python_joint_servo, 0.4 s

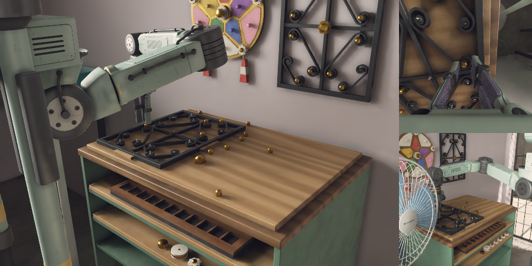R joints 21 103 -93 103 102 -85 90, 655 258 67, 0 0 -100, 15 99 0, 24. Torso joints 621. Base. Camera -136 -697 477, 70 62 -36, 66 -75 -2
arm.servo_j([0.361, 1.799, -1.617, 1.794, 1.788, -1.478, 1.568])
arm.gripper.move(0.024)
torso.move(0.621)
base.move(0.000, 0.000, 0.000)

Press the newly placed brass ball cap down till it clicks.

arm.servo_j([0.316, 1.780, -1.634, 1.747, 1.770, -1.475, 1.565])
